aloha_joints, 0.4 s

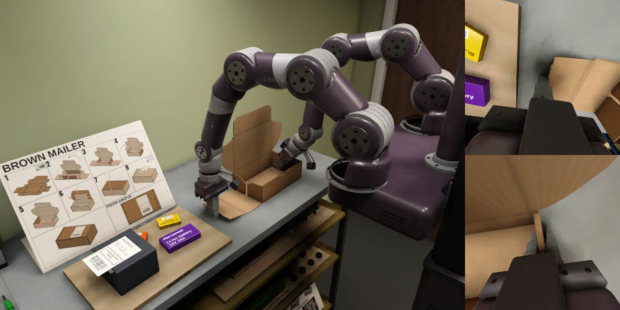R joints -18 42 46 86 27 -31 -14, 502 -96 25, 59 -5 -81, 4 -99 10, 17. L joints 12 49 32 79 0 22 -10, 461 278 17, -1 0 -100, 5 -100 0, 0. Torso joints 780. Base. Camera -253 846 682, 66 -60 -46, -69 -73 -3
[0.218, 0.848, 0.553, 1.370, 0.002, 0.378, -0.171, 0.00, -0.321, 0.730, 0.807, 1.504, 0.475, -0.539, -0.244, 0.18, 0.780, 0.000, 0.000, 0.000]

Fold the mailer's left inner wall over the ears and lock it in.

[0.138, 0.715, 0.547, 1.460, -0.004, 0.426, -0.087, 0.00, -0.322, 0.759, 0.821, 1.480, 0.461, -0.579, -0.235, 0.16, 0.779, 0.000, 0.000, 0.000]
